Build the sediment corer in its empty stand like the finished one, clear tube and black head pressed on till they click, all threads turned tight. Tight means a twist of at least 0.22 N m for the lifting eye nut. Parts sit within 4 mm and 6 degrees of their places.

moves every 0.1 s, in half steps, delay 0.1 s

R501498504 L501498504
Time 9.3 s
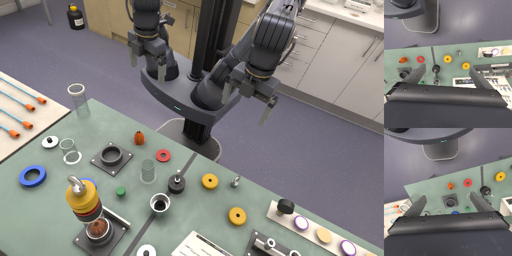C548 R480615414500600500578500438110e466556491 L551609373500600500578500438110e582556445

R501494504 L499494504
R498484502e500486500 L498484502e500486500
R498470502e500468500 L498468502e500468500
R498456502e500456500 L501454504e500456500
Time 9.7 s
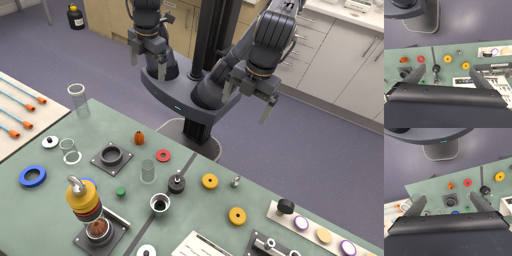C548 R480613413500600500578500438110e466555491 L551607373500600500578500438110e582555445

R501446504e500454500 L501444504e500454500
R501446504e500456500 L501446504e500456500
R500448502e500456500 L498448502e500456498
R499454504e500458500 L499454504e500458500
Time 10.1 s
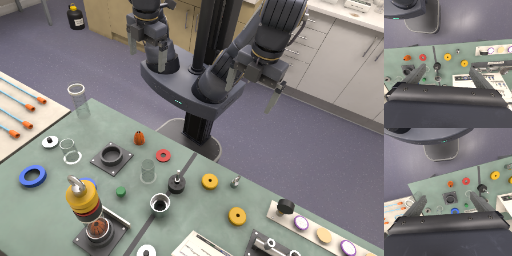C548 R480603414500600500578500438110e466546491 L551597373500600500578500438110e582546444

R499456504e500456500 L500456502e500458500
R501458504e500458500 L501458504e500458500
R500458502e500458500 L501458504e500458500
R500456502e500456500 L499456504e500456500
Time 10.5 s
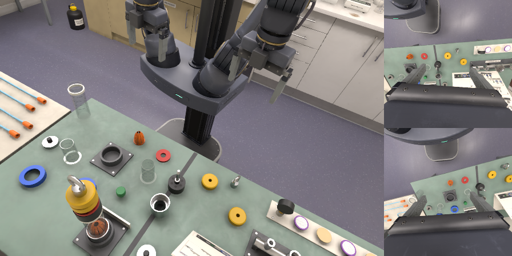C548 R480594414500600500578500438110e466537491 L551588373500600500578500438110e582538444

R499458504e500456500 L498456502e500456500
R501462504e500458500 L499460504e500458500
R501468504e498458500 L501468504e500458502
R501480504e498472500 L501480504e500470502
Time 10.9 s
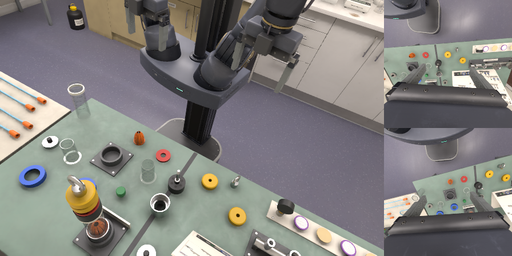C548 R480585413500600500578500438110e466528491 L551579373500600500578500438110e582529444

R499494504e500490500
hold
hold
hold
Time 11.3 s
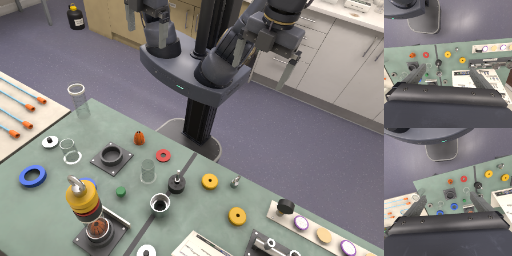C548 R480584414500600500578500438110e466525491 L551578373500600500578500438110e582525445

R490502514 L494506499
R478510526 L484518491
R460520548 L468540479
R444528565500500500464 L456556471
R433532579 L447568465
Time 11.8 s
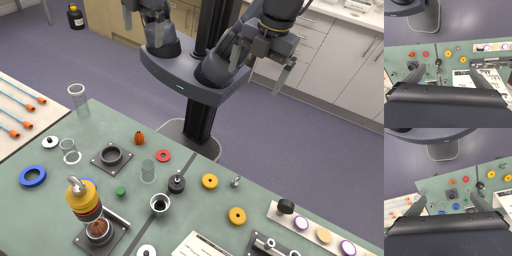C548 R476586418500600500578500438110e463524495 L548582370500600500578500438110e580525441

R429534583 L442574459
R436532576 L439578456
R448526562500500500500 L440576458498500500470
R465518543 L441576455
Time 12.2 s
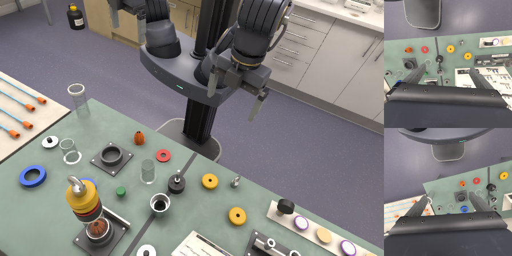C548 R463594434500600500579500438098e457523511 L537598361500600501578500438110e574526429

R479510528 L441578455
R490504514 L443576455
L442576457
L441578455
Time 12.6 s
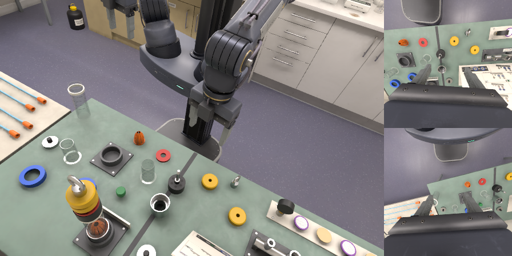C548 R457597440500600500579500438074e455523517 L524614352500600500578500438080e565531414

L441578455
L441576455
L442578457498502500500
L446580461
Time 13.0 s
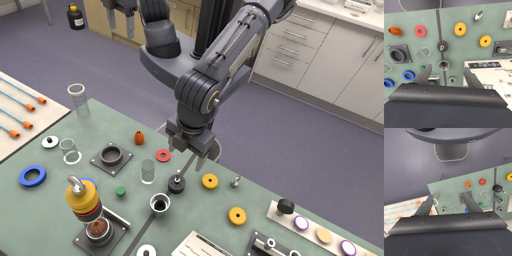C548 R457597440500600500578500438074e455523517 L512631342500600500578500438080e554540400

L451584464
L460590470
L470592479
L481582487
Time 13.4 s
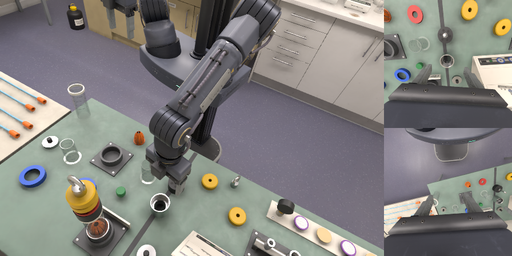C548 R457597440500600500578500438074e455523517 L501649334501600500578500437080e543552389

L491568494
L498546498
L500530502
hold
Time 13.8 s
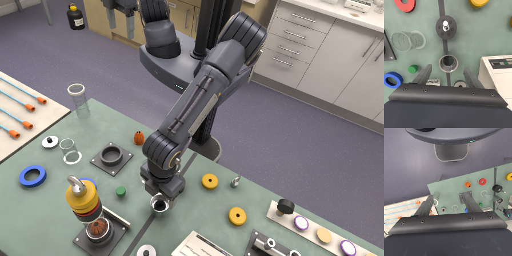C548 R457597440500600500578500438074e455523517 L499664332501600500578500437080e539561383

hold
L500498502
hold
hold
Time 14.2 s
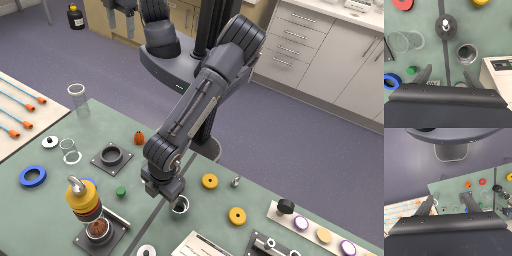C548 R457597440500600500578500438074e455523517 L499666332500600500578500437080e539562383

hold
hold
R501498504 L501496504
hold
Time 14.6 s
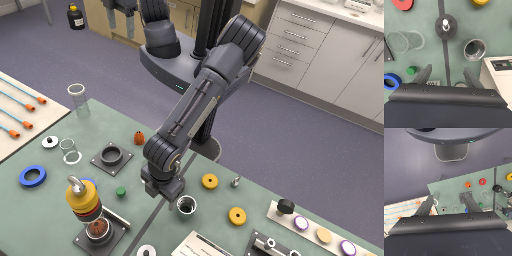C548 R457597440500600500578500438074e455523517 L499666332500600500578500437080e539562383

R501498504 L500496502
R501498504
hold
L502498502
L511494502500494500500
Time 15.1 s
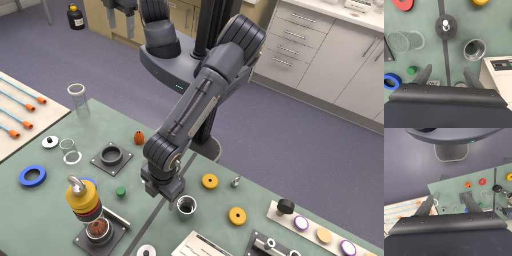C548 R457596440500600500578500438074e455523517 L499666332500600500578500437080e539562383

L525490502500486500500
L549486500500472500500
L568484496500458500500
L574494495500450500500
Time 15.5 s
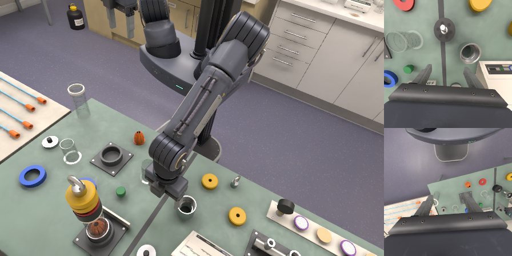C548 R457596440500600500578500438074e455523517 L504664332500600500584500445080e541559384

L564510497500452500500
L547528500500470500500
L533538500
L516546501
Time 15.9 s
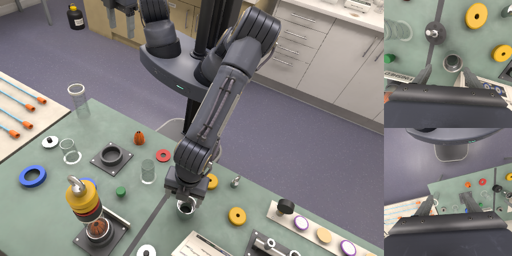C548 R457596440500600500578500438074e455523517 L517666331500600500596500473080e546557384

L508544501
L504536501
L500522502500500500467
L501512504
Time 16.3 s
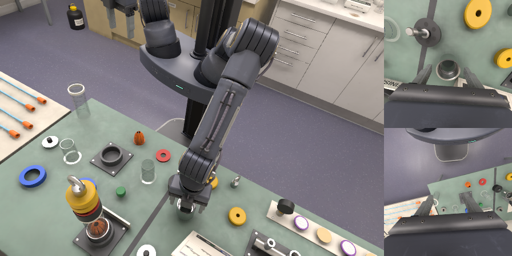C548 R457596440500600500578500438074e455523517 L519675331500600500597500474080e546562381

hold
hold
hold
hold
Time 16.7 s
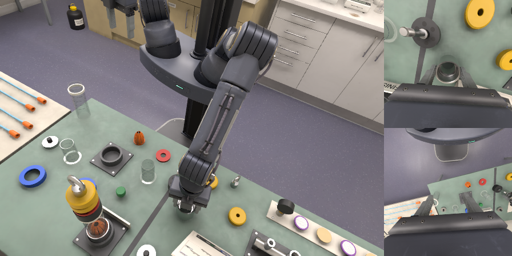C548 R457596440500600500578500438074e455523517 L519677331500600500597500474058e546563381

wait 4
L498484502
L494468503
L480448503
L459436509
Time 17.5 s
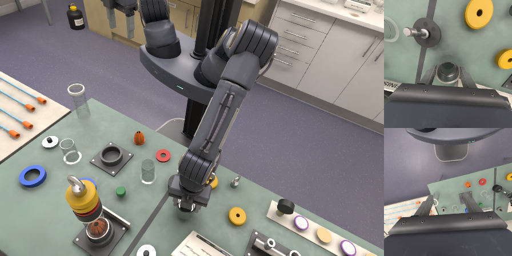C548 R457596440500600500578500438074e455523517 L519675331500600500597500474058e546562382

L429440512
L406458519
L392470521
L388472522
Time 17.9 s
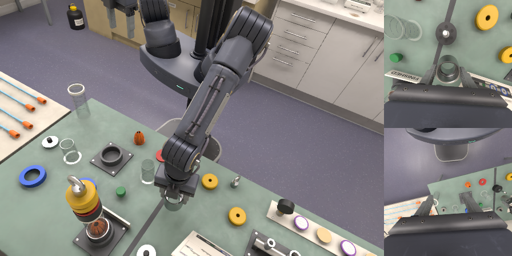C548 R457596440500600500578500438074e455523517 L506664333500600500597500474058e540558385

L392472523
L393472529
L400474542e452508515
L406478555e456502518
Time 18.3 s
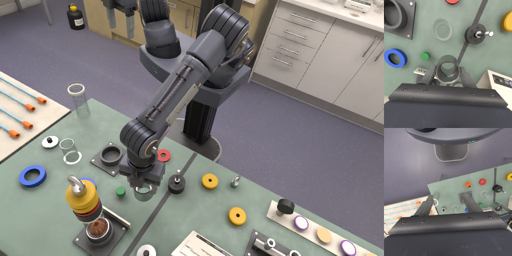C548 R457596440500600500578500438074e455523517 L483659338501600501597500474058e527559388

L417484569e456494526
L423486583500502502500
L435492595
L448496598
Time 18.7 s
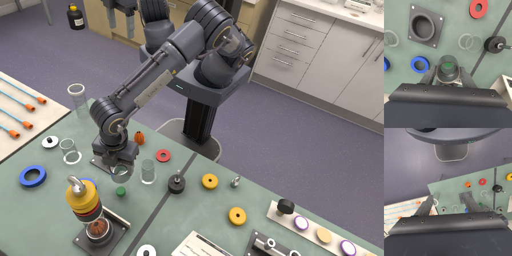C548 R457596440500600500578500438074e455523517 L465656351500600500596500474058e519558393

L456500599
L460504594
L470520572
L482536548
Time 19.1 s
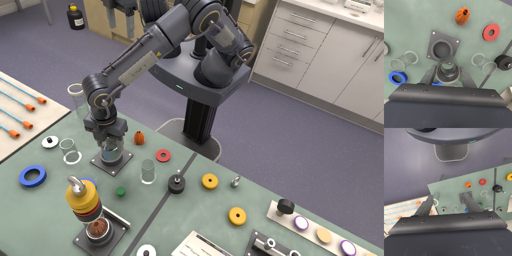C548 R457596440500600500578500438074e455523517 L455657371500600500596500473058e512554402

L492538524
L497526509
L500510502
L502500502
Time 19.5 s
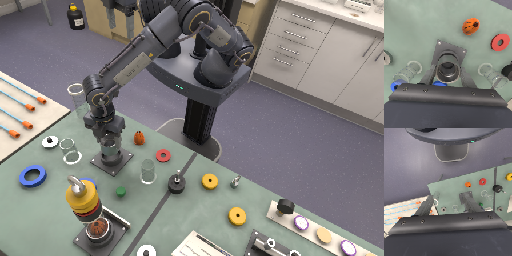C548 R457596440500600500578500438074e455523517 L452664377500600501596500473058e508556403

hold
hold
hold
L500504498
L499512496
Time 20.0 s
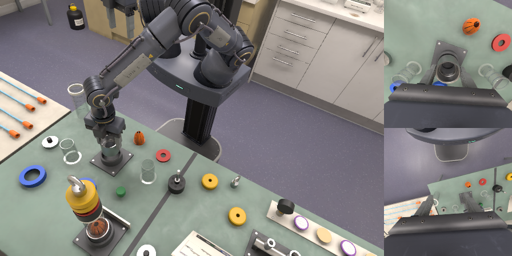C548 R457596440500600500578500438074e455523517 L452665378500600501596500473058e508556403

L501520496
L502522500
L502528502
L502528502
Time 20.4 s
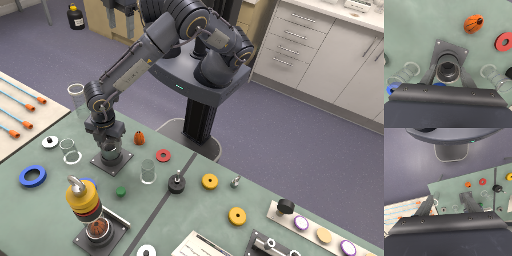C548 R457596440500600500578500438074e455523517 L452669377500600501596500473058e506559402

L502522500
L500514502
L500504502
hold
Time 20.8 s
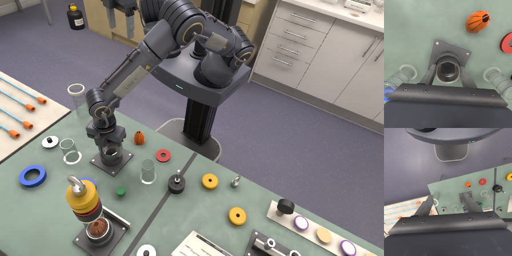C548 R457596440500600500578500438074e455523517 L452675377500600501596500473058e505562401

hold
hold
hold
L502500502500500500516
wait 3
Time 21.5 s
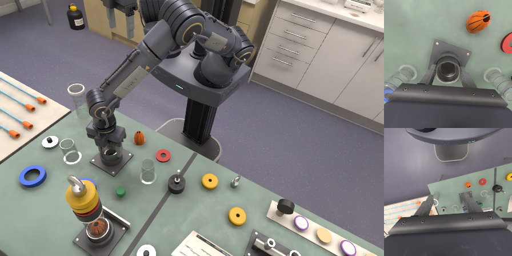C548 R457596440500600500578500438074e455523517 L452675377500600500596500473058e504563401

hold
hold
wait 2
R492506499500498500500 L500484500
R481516495500496500500 L502468502
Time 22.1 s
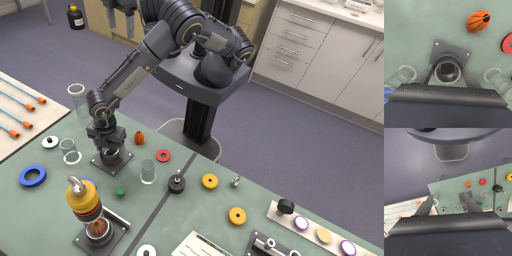C548 R457596440500600500579500438074e455523517 L452675377500600501596500473074e504563401

R462532490500494500500 L508450511498508500500
R445546485500490500500 L520442523498520500500
R430556482500486500500 L535450537500542500500
R423562479498484502500 L545468547500560500482
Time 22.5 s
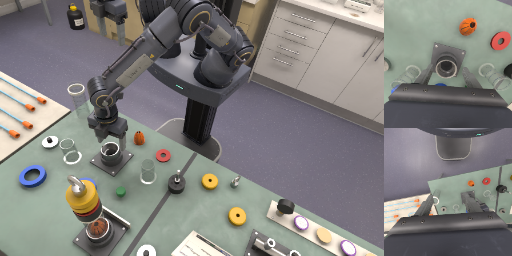C548 R448604438501600500582500443074e454523514 L455665380500600500593500464074e508556403

R421564479498484502500 L552480556500568500500
R419564480500484500500 L555484559500570500500
R421564479500484500500 L553486560500570498500
R421564477498484500500 L550492554500568498500
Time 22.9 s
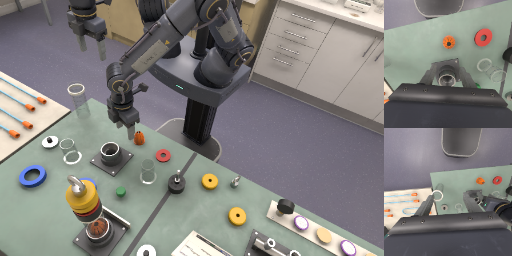C548 R431617433501600501588500453074e450525503 L465661391499600500566500425056e518547404

R423566479498486502500 L543506547500556500500
R432564482498486502500 L533522535502540500500
R451560486 L520530519502520500500
R470556493500494500500 L510526508
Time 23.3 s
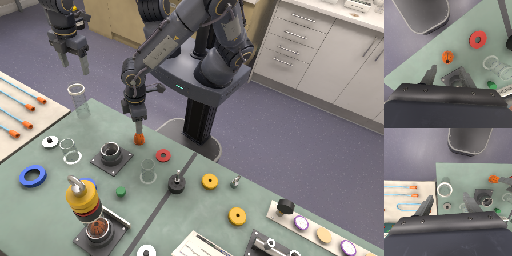C548 R416631429500600500593500462074e443531492 L473664399500600500534500406056e523544405

R489542498 L503514504500500500500
R498528500
hold
R502502502
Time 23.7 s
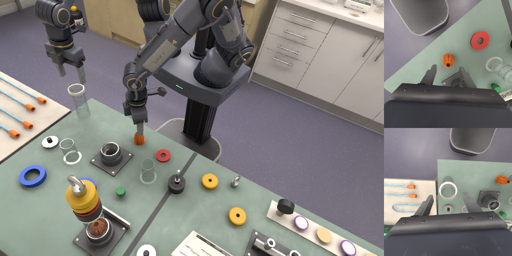C548 R413639428500600500593500464074e439535486 L473666400500600500533500406056e521545404

hold
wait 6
L502510500
L502524500e488518488
L500540500e477528486
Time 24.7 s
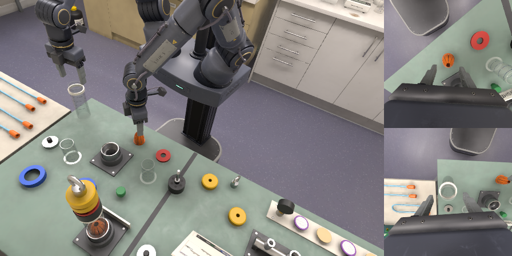C548 R413640428500600500593500463074e439535486 L473667400500600500534500406056e521546404

L500548502e471532487
L500542502
R502498502 L500526502
L500510500
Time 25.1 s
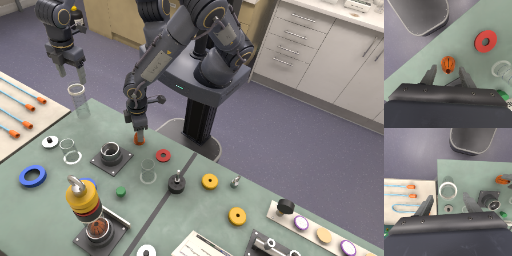C548 R413640428500600500593500463074e439535486 L473676400500600500534500406056e516551401

hold
hold
L502500502500500500476
hold
hold
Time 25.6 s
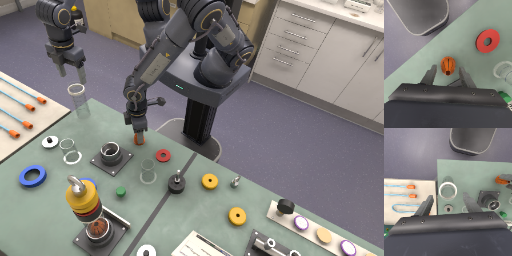C548 R413639428500600500593500463074e439535486 L473677399500600500534500406056e515552401

hold
hold
hold
hold
hold
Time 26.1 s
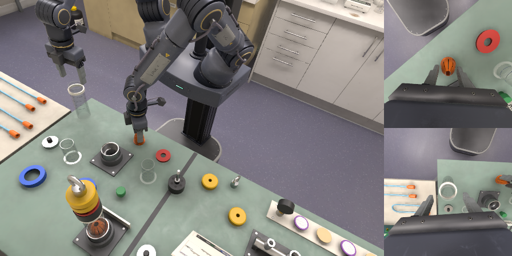C548 R413640428500600500593500463074e439535486 L473678400500600500534500406037e515552401

hold
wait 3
L502486500
L500470500
L497442496
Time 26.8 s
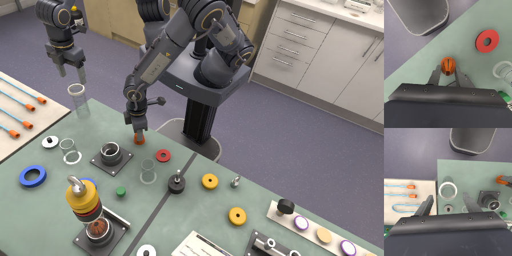C548 R413640428500600500593500463074e439535486 L473676399500600500534500406034e515552401

L490422492
L475412474
L458418457
L445434439
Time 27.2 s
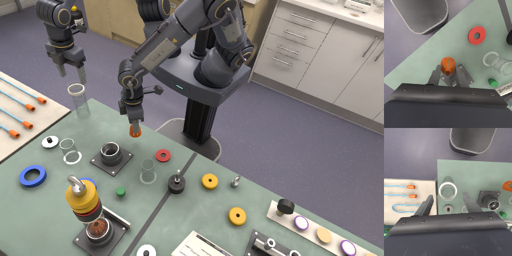C548 R413639428500600500593500463074e439535486 L469660396500600500534500406034e523545403

L437448430
L437470432
L445490441
L460518458498500500500
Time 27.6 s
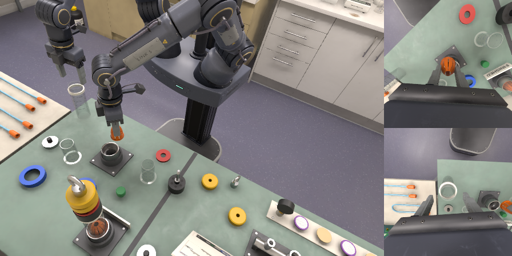C548 R413640428500600500593500463074e439535486 L457652382500600501534501406034e521549400

L477536476
L492540491
L500526498
L502514502
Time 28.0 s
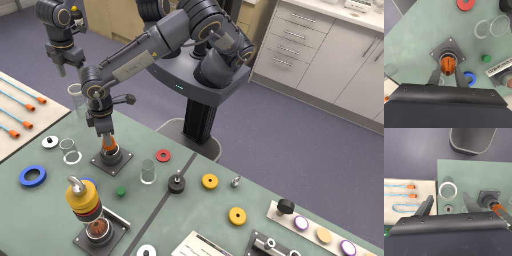C548 R413640428500600500593500463074e439535486 L452658377500600500534500406034e515556398

hold
hold
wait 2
R502508500 L502506502
R502518500 L502516500
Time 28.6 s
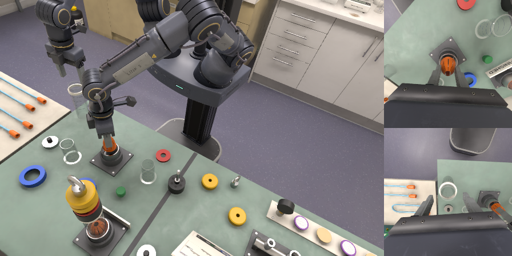C548 R413640428500600500593500463074e439535486 L452659377500600500534500406034e514557397

R502532500 L502524500
R500538500 L502524500
R500534500 L502524502
R502522500498500500463 L502524502
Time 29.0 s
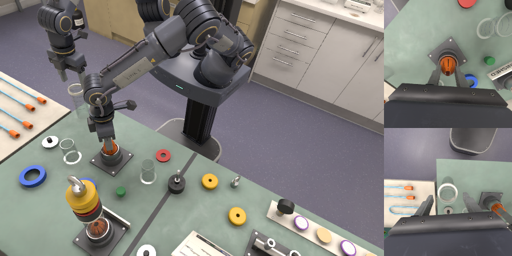C548 R413646427500600500593500463074e438537483 L452664377500600500534500406034e513559396

R502510502 L500520502
L500514502
hold
hold
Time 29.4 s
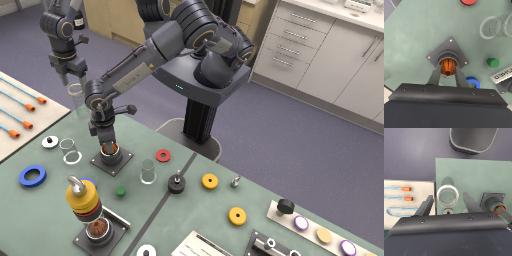C548 R413649427500600500593500463073e437538482 L452668377500600500534500406034e512561396

hold
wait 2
L502498502500500500516
hold
hold
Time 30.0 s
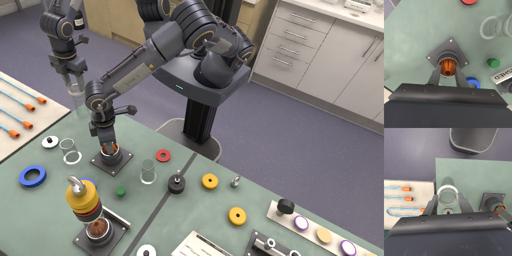C548 R413649427500600500593500463049e437538482 L452668377500600500534500406034e511561396

hold
hold
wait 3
R502486502 L500486500
R504468497 L504470499
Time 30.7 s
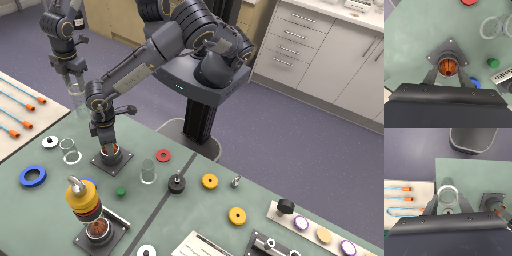C548 R413649427500600500593500463049e437538482 L452668377500600500534500406050e512561396

R515446483 L513450496500498500500
R529432467 L531440491500494500500
R547434443 L559446477500484500500
R560448426 L584462469500476500482
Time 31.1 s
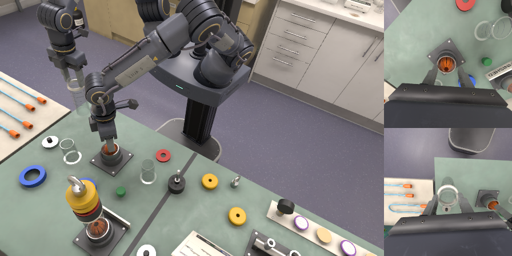C548 R416640424500600500593500463049e440535484 L455660376500600500535500406050e516556397

R569458417 L599476460500472500500
R568458415 L603480460500472500500
R567458417 L603480462500472500500e572474493
R567458417 L603480462500472500500e571478498
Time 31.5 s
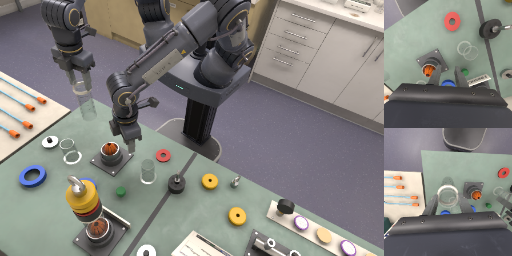C548 R428630407500600500593500463049e446537476 L473654368500600500552500414032e530548397

R569458417 L603480462502472500500
R567460417 L603480462502470500500
R561462422 L599482462500472498500
R557470429 L593486463500474498500
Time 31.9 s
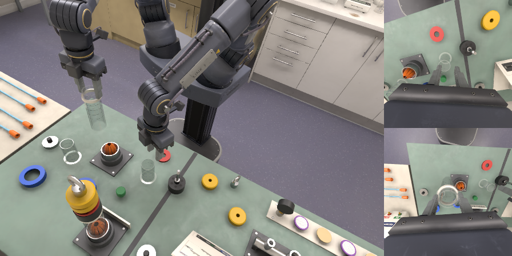C548 R442621390500600500593500463049e453542465 L494650360499600500568501427032e544543397

R545494443 L574504471500480500500
R530518462 L550524483500486500500
R513528481 L525532494500492498500
R503524495 L508524499
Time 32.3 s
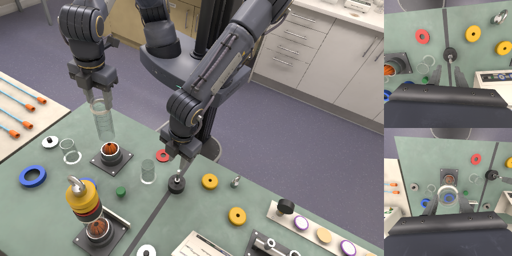C548 R452620377500600500593500463049e459549455 L510651353499600500579501438032e551542398

R499514504 L502512502
hold
hold
hold
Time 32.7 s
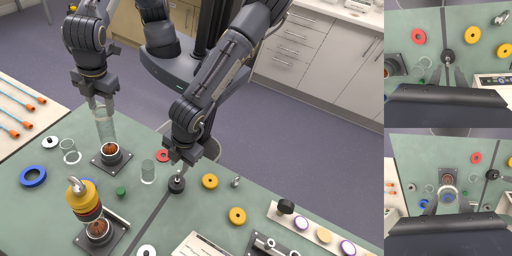C548 R452624377500600500593500463049e459550454 L512654353500600500579500439032e551543396

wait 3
R499498504
L499498504
hold
L498498502
hold
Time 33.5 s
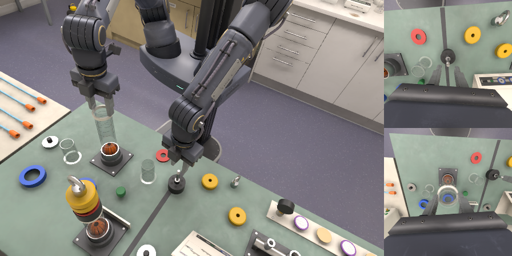C548 R452624377500600500593500463049e459550454 L511654353500600500579500439032e551543396

R499500504 L500500502
R499508504 L501510504
R499518504 L501524504
R499530504 L498542502
R498536502 L498554502
